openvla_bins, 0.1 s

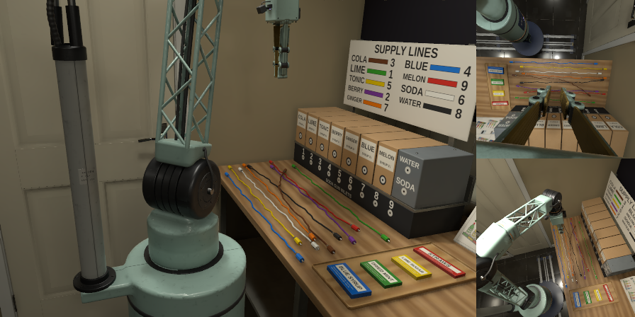R 149 -307 1324, 2 94 33, -21 -32 92, 27. Base. Camera 638, 2 -95 -32

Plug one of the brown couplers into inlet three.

128 135 130 128 128 128 39 128 128 128
